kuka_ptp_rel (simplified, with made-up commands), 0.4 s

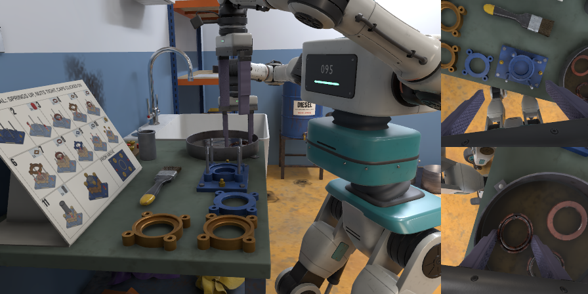R joints 121 102 -116 143 -88 94 -34, 252 -342 20, 2 7 -100, 97 -23 0, 70. L joints 117 2 -85 84 -63 98 -95, 368 -61 203, 0 0 -100, 0 -100 0, 128. Torso joints 304. Base. Camera 648 726 331, -28 -92 -27, -95 30 -2

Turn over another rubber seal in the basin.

R: PTP_REL {A1 0.08, A2 -0.14, A3 0.05, A4 -0.10, A5 0.14, A6 0.08, A7 -0.04}
R: GRIP(86.8)
L: PTP_REL {A1 -0.03, A2 0.05, A3 0.00, A4 0.03, A5 -0.01, A6 -0.01, A7 -0.02}
